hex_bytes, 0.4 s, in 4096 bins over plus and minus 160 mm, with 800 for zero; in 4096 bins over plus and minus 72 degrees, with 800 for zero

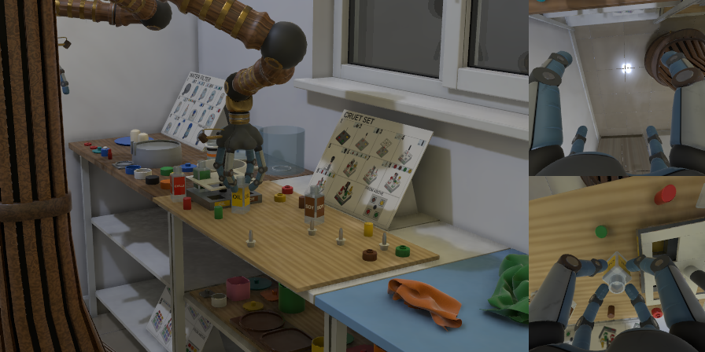R -70 599 2215, 1 100 0, 42 0 91, 53, tips 0 -36 179, 36 0 179, 0 36 179, -36 0 179. L -772 389 2687, 0 100 0, 94 0 -33, 195, tips 0 110 179, 110 0 179, 0 -110 179, -110 0 179. Base. Camera 698, 0 25 97, 100 0 0

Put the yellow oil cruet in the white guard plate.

800800800800800800CCB80084B8007AD8008018007C0800850800801800800800800800800000800800800800800800800800800800800800800800800
